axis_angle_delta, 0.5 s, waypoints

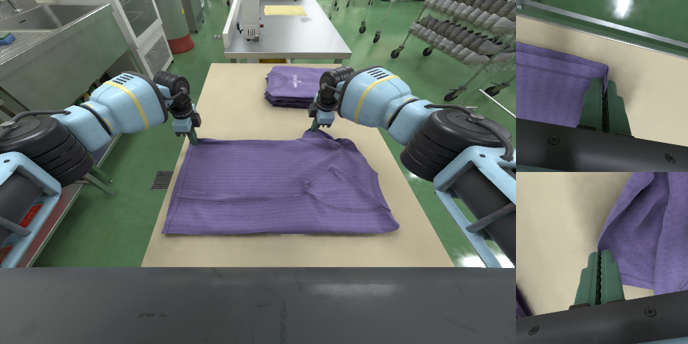R 724 -220 825, 20 1 -98, -98 -1 -20, 2. L 661 237 817, -1 -1 -100, 100 0 -1, 3. Base. Head 0 55. Camera 191 0 1289, 57 0 -82, 0 -100 0

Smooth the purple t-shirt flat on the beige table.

right position: 1.8 -0.7 0.6; rotation: 0.00 -1.00 0.00 6.9; gripper: 0.0
left position: 0.1 0.1 0.4; rotation: 0.21 -0.82 0.54 0.2; gripper: 0.0
base: 0.0 0.0 0.0
